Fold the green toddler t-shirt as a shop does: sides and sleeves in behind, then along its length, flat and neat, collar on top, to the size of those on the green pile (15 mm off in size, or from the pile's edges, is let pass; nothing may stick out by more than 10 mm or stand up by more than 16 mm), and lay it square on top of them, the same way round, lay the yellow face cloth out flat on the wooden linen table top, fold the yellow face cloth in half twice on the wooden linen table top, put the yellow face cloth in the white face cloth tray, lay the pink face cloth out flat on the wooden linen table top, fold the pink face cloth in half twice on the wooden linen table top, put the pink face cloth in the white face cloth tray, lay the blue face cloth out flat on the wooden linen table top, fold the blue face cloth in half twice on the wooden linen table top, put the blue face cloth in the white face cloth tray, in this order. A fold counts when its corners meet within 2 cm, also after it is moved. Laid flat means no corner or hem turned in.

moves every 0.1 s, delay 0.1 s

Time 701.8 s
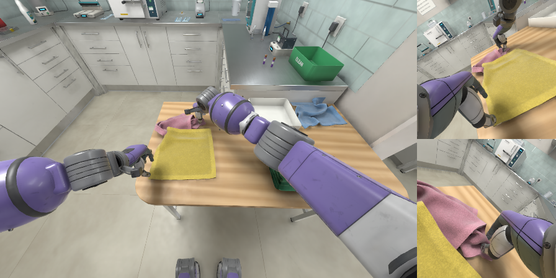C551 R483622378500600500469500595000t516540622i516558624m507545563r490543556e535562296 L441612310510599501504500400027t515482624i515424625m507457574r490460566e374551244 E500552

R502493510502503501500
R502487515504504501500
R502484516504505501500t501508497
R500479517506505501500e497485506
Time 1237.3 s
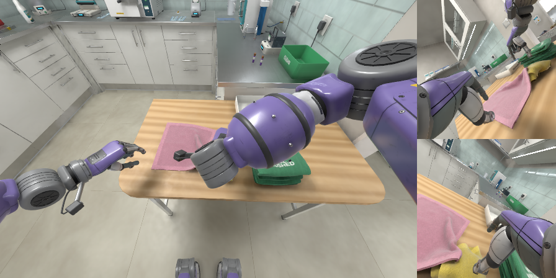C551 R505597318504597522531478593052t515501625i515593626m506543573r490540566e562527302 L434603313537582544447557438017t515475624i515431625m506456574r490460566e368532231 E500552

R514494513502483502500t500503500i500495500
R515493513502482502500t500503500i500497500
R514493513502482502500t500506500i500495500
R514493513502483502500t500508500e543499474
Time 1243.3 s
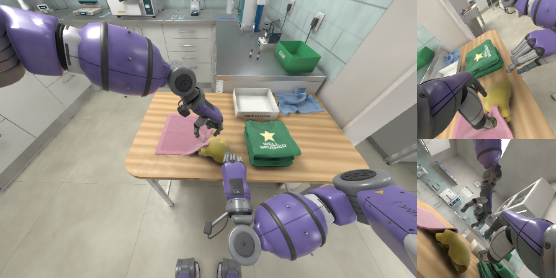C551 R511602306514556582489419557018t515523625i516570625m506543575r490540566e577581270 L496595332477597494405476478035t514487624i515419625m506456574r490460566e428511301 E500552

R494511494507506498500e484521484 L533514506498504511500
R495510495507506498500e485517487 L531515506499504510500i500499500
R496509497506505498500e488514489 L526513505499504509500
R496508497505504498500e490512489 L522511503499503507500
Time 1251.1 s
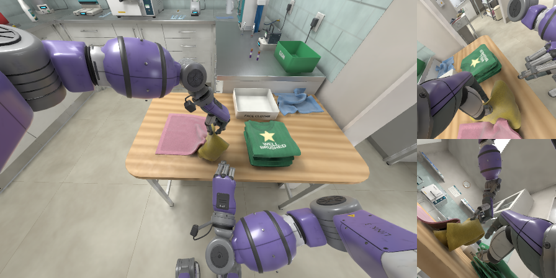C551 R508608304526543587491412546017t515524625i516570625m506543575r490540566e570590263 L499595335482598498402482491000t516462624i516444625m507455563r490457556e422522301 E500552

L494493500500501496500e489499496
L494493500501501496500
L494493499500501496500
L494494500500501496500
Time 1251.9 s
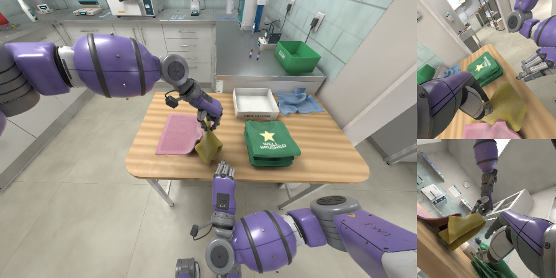C551 R508607304526543587491412546017t515524625i516570625m506543575r490540566e570590263 L494589335494600499400494493000t516462623i516444625m507455563r490457556e412523297 E500552

L496497500500501497500
L497497500500501497500
L497497500
L498499500500500498500
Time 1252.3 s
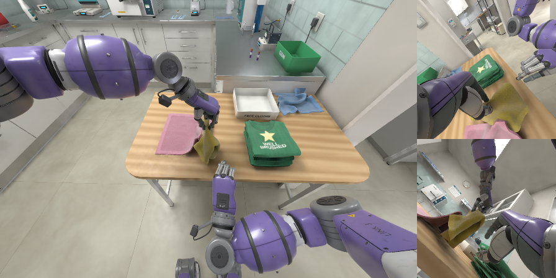C551 R508607304526543587491412546017t515524625i516570625m506543575r490540566e570590263 L493587335499600499400499494000t516462623i516444625m507455563r490457556e410524296 E500552

hold
hold
L500499500
hold
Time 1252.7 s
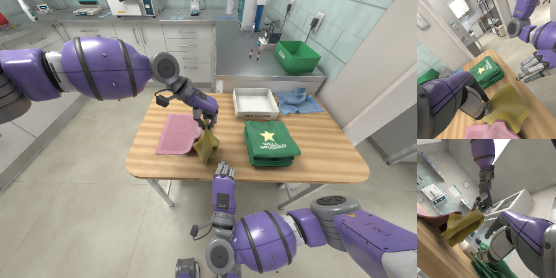C551 R508607304526543587491412546017t515524625i516570625m506543575r490540566e570590263 L492587335500600499400500494000t516462623i516444625m507455563r490457556e409525295 E500552

hold
hold
hold
hold
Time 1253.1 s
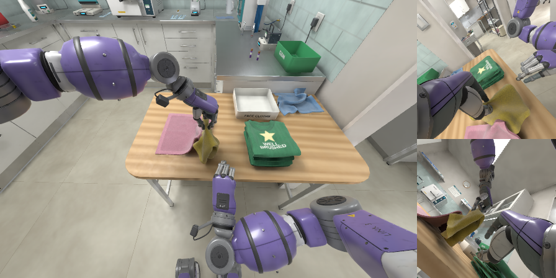C551 R508607304526543587491412546017t515524625i516570625m506543575r490540566e570590263 L492587335500600499400500494000t516462623i516444625m507455563r490457556e409525295 E500552

hold
L496501499
L492502499
L489503499
L490504499
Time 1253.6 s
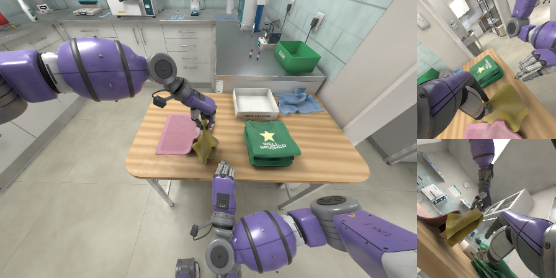C551 R508607304526543587491412546017t515524625i516570625m506543575r490540566e570590263 L490588335500600500400500494000t516462623i516444625m507455563r490457556e408525295 E500552

L491505499501500501500
L494506499
L497507499500500503500
L500509500500500504500e507496504
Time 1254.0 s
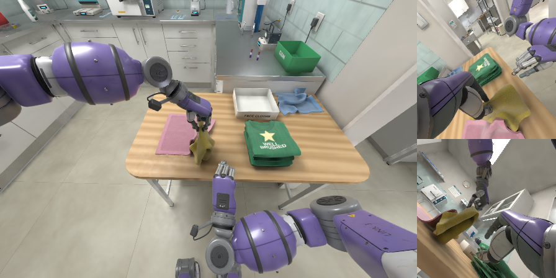C551 R508607304526543587491412546017t515524625i516570625m506543575r490540566e570590263 L487590334498600500400499494000t516462623i516444625m507455563r490457556e405526293 E500552

L503511500500500505500
L504512500500500505500
L505513499499500506500
L505511499500500506500
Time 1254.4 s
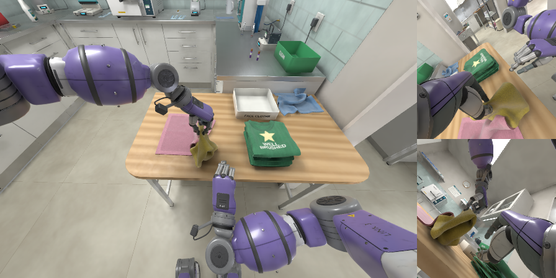C551 R508608304526543587491412546017t515524625i516570625m506543575r490540566e570590263 L488595334492600500400492494000t516462623i516444625m507455563r490457556e408525295 E500552

L506509500500500506500
L507508500500500506500
L509508500500500506500
L511507500500500507500
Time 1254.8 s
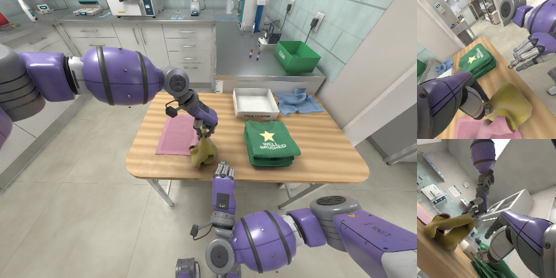C551 R508608304526543587491412546017t515524625i516570625m506543575r490540566e570590263 L490598334484599499402484494000t516462624i516444625m507455563r490457556e414525298 E500552

L512506500500500507500
L512507499500500506500
L512508500500500506500
L512508500499500506500e524497507
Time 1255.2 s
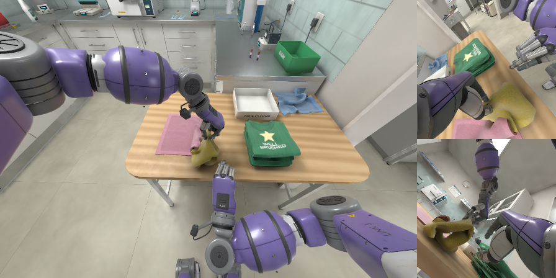C551 R508608304526543587491412546017t515524625i516570625m506543575r490540566e570590263 L494601334475597499403475494000t516462624i516444625m507455563r490457556e422524301 E500552

L513508500499500507500
L512508500500500507500
L512509500500500506500
L512510500500500506500
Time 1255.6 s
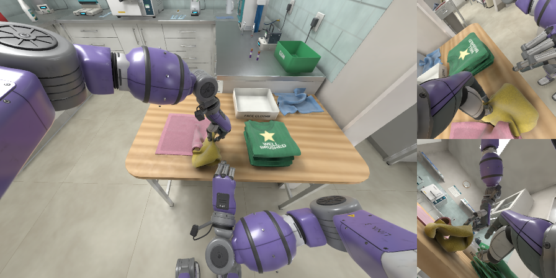C551 R508607304526543587491412546017t515524625i516570625m506543575r490540566e570590263 L499605334465594498407465495000t516462624i516444625m507455563r490457556e434524304 E500552

L513510499500500506500
L513509499500500506500
L512510500500500506500
L510510500500500505500
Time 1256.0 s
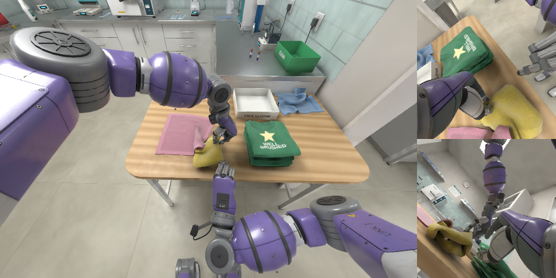C551 R508607304526543587491412546017t515524625i516570625m506543575r490540566e570590263 L504608334458591498409458495000t516462624i516444625m507455563r490457556e441525304 E500552

L509510500500500505500
L509510500500500504500
L508510500500500504500
L507510500500500503500
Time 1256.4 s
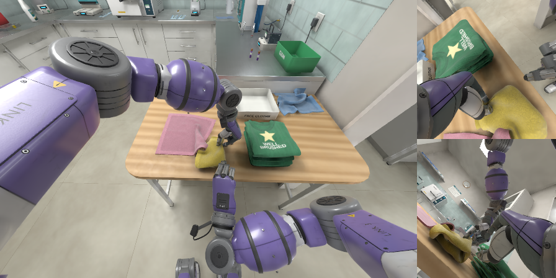C551 R508607304526543587491412546017t515524625i516570625m506543575r490540566e570590263 L507612334452588498412452495000t516462624i516444625m507455563r490457556e449528305 E500552

L507510500500500503500
L506510500500500503500
L505508500500501503500
L504507500e507512499
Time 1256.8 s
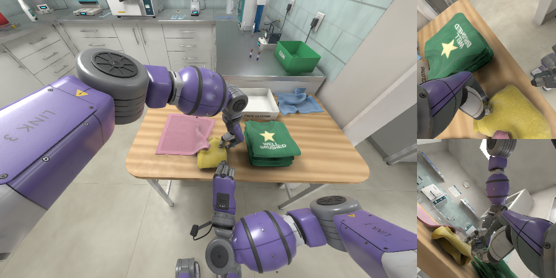C551 R508607304526543587491412546017t515524625i516570625m506543575r490540566e570590263 L510616334448585497415448495000t516462624i516444625m507455563r490457556e455532304 E500552

L503505500500500501500t501490497
hold
hold
hold
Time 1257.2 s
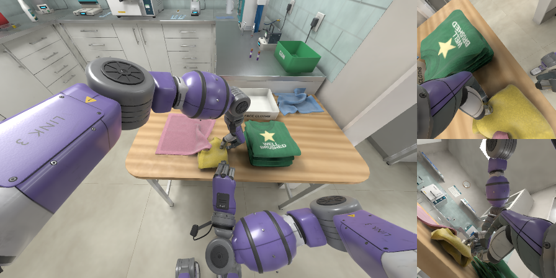C551 R508607304526543587491412546017t515524625i516570625m506543575r490540566e570590263 L511618334447585498415447495000t516462624i516444625m507455563r490457556e457535303 E500552

hold
L499500500
L498499500t500491497e496503500
L497499499t500494498i501505498m500500502r500500502e493505500
L497499499t499500500i500499500m500501504r500501505e494505500
L497498500t499506501i499495501m500501509r500500507
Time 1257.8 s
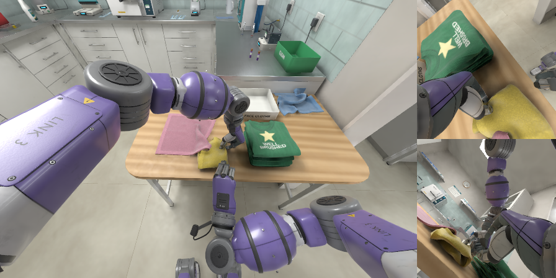C551 R508608304526543587491412546017t515524625i516570625m506543575r490540566e570590263 L510618334447585498415447495000t516462624i516444625m507455563r490457557e456536303 E500552

L498498500m500501505r500501506
L497499500t500509500i499493500m500500503r500501505
R499500500 L497499500t500503500i500498500m500500502r500502503
R495500500 L497498500t500505500i499495500
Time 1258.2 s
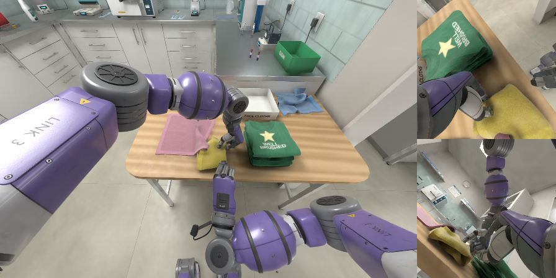C551 R508608304526543587491412546017t515524625i516570625m506543575r490540566e570590263 L509617334447585498415447495006t515468625i515439625m507456570r490459564e454536304 E500552

R490500501500501500500e491507495 L498498499t500502500i500498500m499500502
R487501502e488510493 L497498500t500506500i500494500m499500502
R486501501501501500500e488509493 L497498500t500502500i500498500m500500502
R486500501e488507493 L498497500500500497500t500506500i499494500
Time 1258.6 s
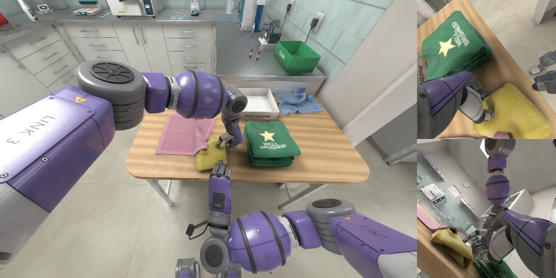C551 R504608304527543586492412546017t515524625i516570625m506543575r490540566e565593261 L508616333447585498415447495014t515474624i515433625m506456573r490460566e452535304 E500552

R487500502e488507493 L500496499500500495500t500502500i499498500m500500501
R487501501500501500500e488507493 L499495500500500494500t500507500i500494500
R487501501e488507493 L500495500500500493500t500502500i500498500
R486500501e487506493 L499495500500500493500t500506500i500493500
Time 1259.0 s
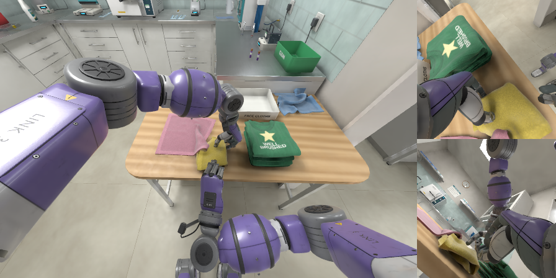C551 R499608304528542586492411546017t515524625i516570625m506543575r490540566e562595259 L508615333451587498413451495020t515477624i515429625m506456574r490460566e449534304 E500552

R486501502e488506493 L499495500500500493500t500501500i500498500
R487501501e487506493 L499491504500499492500t500504500i500497500
R487501501500501500500e487506493 L499487508501497491500t500502500
R486500501e486505493 L499485509501496491500
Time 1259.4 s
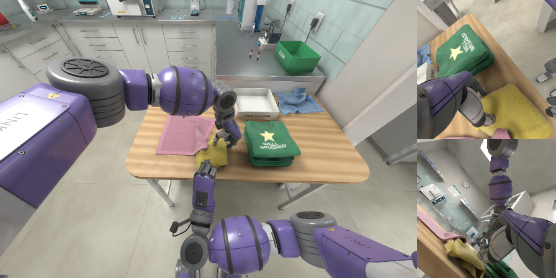C551 R493608305528542586493411546017t515524625i516570625m506543575r490540566e555598255 L508611334462593498408462494027t514482624i515424626m506456574r490460566e441534304 E500552

R486500502501501500500e486505492 L498484509501496491500t501500500i500501500
R486500502e486505492 L499484509501497491500i500501500
R487502501e486505492 L499484510501497491500t500499500
R487501501e487504493 L499484510501497490500t500499500
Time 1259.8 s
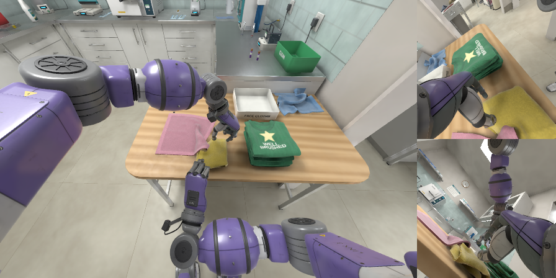C551 R488608306529542586493411545017t515524625i516570625m506543575r490540566e551600253 L508606337473596498404473489027t515483624i515424626m506456574r490460566e436533304 E500552

R487501501500501500500e486503493 L498485510501496490500i500501500
R487500501e485503493 L498485509501496491500t500495499i500505499m500500499r500500499
R487500501e486502493 L499486509501497492500t500499500i500501500m500501500r500499500
R492501501e491502495 L499491505500498494500m500500501r500499500
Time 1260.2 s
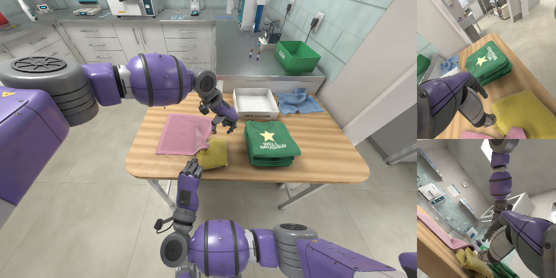C551 R482608306530541586494411545017t515524625i516570625m506543575r490540566e544601249 L508599342488599498402488483023t515480624i515427625m506456574r490460566e429532302 E500552

L500497502m500500501r500500501
R500500500 L500500500500500500500
hold
Lt500501500
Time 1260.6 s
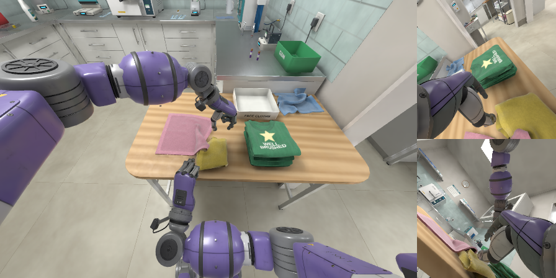C551 R481609306530541586494411545017t515524625i516570625m506543575r490540566e543602248 L508597343492600498402491482025t515481624i515426626m506457575r490460566e428533302 E500552

R505500499 L500503497
R510499497e511502492 L501505494500502501500t500502500i500498500
R515499495500499500500e516503485 L502508492500503502500
R517499494e519503482 L503508491500503502500t500502500i500498500
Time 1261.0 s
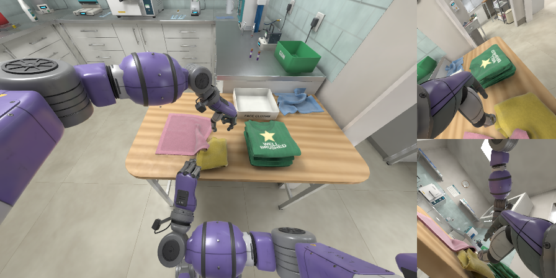C551 R483608306530541586494411545017t515524625i516570625m506543575r490540566e545602247 L508598342491600498402491483026t515482624i515425626m506457575r490460567e428533302 E500552

R520499494500499500500e522501487 L503509489500503502500
R521499494500498500500 L503510488500503503500t500502500i500498500
R522498494 L503511488500504503500
R522498493500499500500 L503511489499504503500t501502500i500498500
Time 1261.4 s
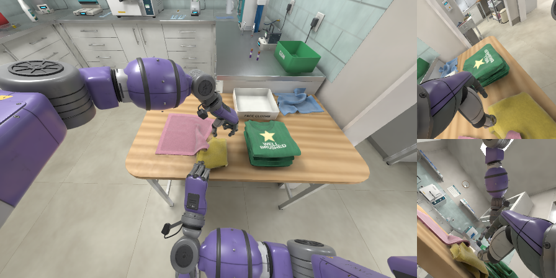C551 R490608303528542586493411545017t515524625i516570625m506543575r490540566e554602242 L509602338487599499402487488029t515483624i515423626m506457575r490460567e429534302 E500552

R520499493500499500500 L502510489499504502500i500498500
R518499494 L502509490500503502500t500502500i500498500
R515499495500499500500 L502508491500502502500
R513499496 L502506493500502502500
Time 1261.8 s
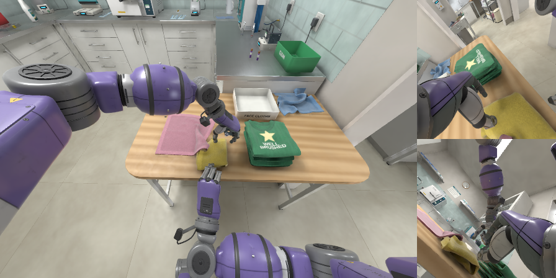C551 R499607301527542587492411545017t515524625i516570625m506543575r490540566e564601239 L510606333483599499402483493032t515486624i515420626m506457575r490460567e430535303 E500552

R508500498 L501504496
R503500499500500500500
hold
R499500500
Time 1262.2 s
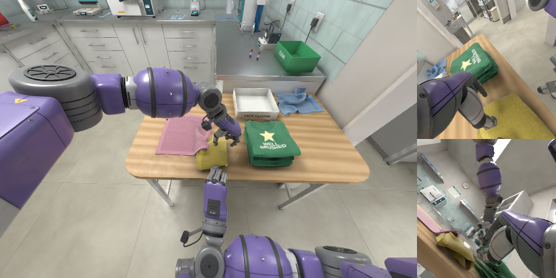C551 R502607300526542587492411546017t515524625i516570625m506543575r490540566e567600239 L510608331482598500402482495033t515486624i515420625m506457575r490460567e431536303 E500552

hold
hold
R500500501
hold
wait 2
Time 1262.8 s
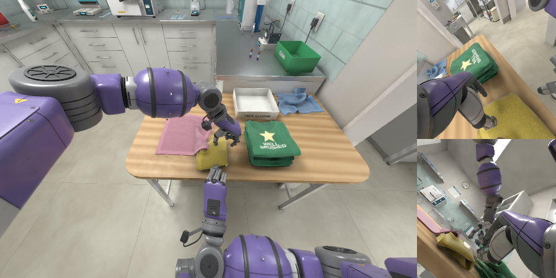C551 R502607300526542587492411546017t515524625i516570625m506543575r490540566e566600239 L510608331482598500402482495033t515486624i515420625m506457575r490460567e431536303 E500552

L500504500
L500508500
L500511499
L500511500e502504500
L500511500e502504500
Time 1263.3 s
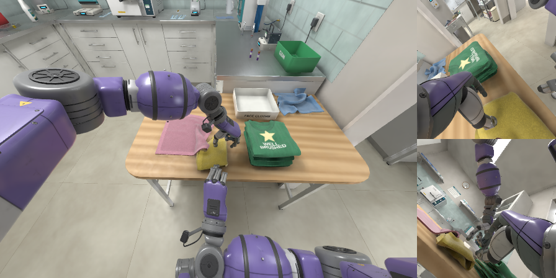C551 R502607300526542587492411546017t515524625i516570625m506543575r490540566e566600239 L510610331482598499402482495033t515486624i515420625m506457575r490460567e431537302 E500552

L500511500e503505500
L500511500499500499500e502506499
L500511500e502506499
R500501500 L500510500e502506499
